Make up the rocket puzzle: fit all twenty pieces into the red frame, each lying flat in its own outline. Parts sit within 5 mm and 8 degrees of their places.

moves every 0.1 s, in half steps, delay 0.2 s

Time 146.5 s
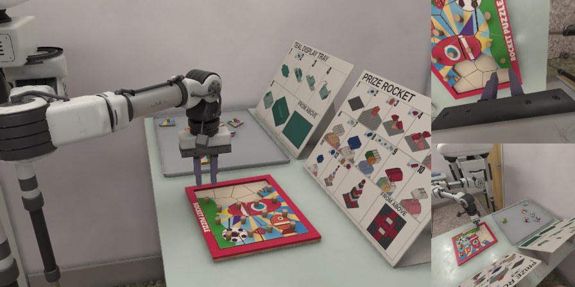C524 R492615457500600500402500478024e425556394

R499500624502496500500e591492551
R499504624e591492557
R497510624500496500500e595494569
R499512622e593498575
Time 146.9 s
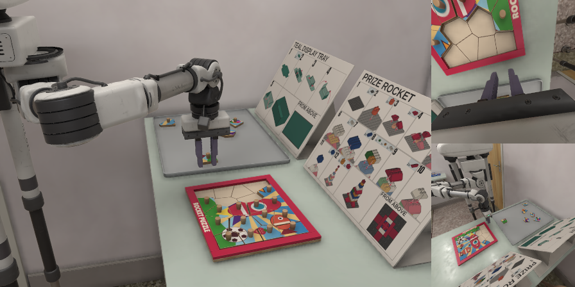C524 R492614480500600500403500477024e440553402

R499516610e581502573
R499516592502498500500e563506563
R497514568e545504551
R499510548
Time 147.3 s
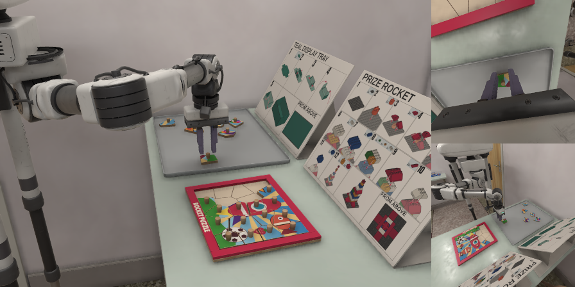C524 R492617503500600500403500475024e459552416

R502506524
hold
R500500500
hold
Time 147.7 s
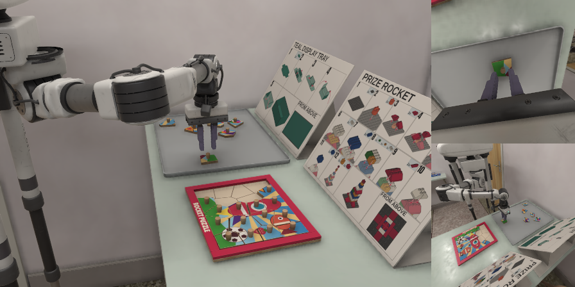C524 R492619511500600500403500475024e466553424

hold
R500510498500498500500
R500522498
R500528498
R500526500
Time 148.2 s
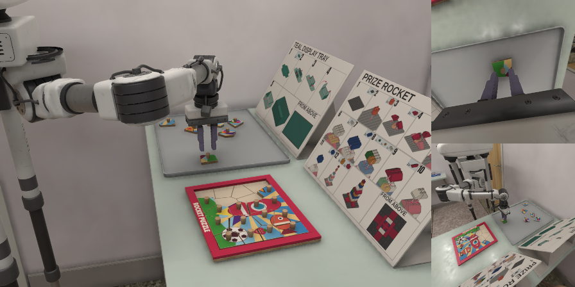C524 R492620511500600500403500474024e466553424

R500520500
R500514500
R500508500
R500502500
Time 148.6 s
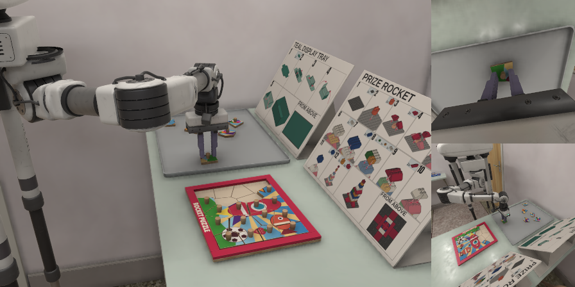C524 R492625511500600500403500474024e467556424

hold
R500500500500500500476
R500500500
hold
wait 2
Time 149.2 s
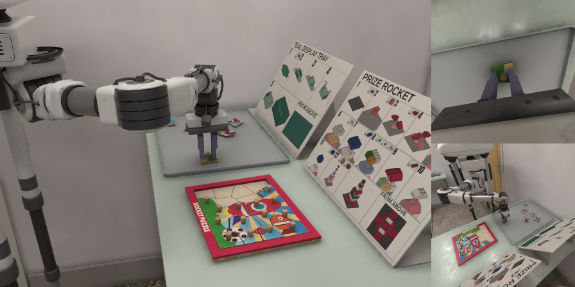C524 R492625511500600500403500474024e467557424

hold
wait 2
R500480500
R500458500500498500500
R500450496500492500500
